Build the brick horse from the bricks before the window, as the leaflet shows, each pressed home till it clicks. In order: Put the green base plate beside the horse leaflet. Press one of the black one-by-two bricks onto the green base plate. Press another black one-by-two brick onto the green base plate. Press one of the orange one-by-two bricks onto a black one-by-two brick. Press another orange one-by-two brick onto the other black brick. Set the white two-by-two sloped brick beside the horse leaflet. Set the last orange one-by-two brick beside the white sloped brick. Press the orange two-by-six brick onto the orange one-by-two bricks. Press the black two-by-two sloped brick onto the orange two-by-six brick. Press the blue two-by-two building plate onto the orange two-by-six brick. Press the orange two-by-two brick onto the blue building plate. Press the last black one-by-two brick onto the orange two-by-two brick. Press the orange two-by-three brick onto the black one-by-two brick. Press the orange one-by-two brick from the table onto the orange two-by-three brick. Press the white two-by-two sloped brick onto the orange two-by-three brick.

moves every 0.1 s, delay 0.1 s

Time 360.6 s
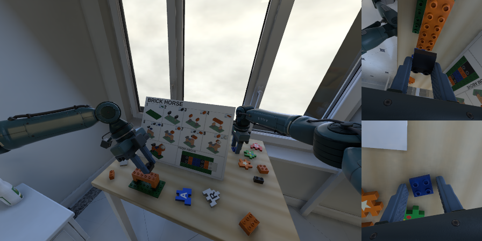C528 R575611372500600500505500600046e589542300 L470582323548586483534500594031e385539285

L464505514
L480512508
L493515503
L499512501
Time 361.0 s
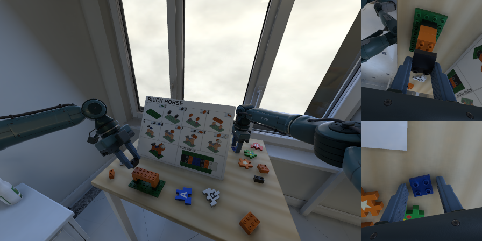C528 R575610372500600500505500600046e589541300 L460586326547587483534501594031e382541282

L500507500
hold
L500501500
hold
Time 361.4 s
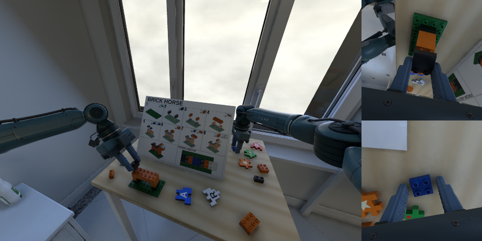C528 R575610372500600500505500600046e589542300 L460588326547587483534500594031e382541282

hold
L499503501
L498506502
L498506501
L499505500
hold
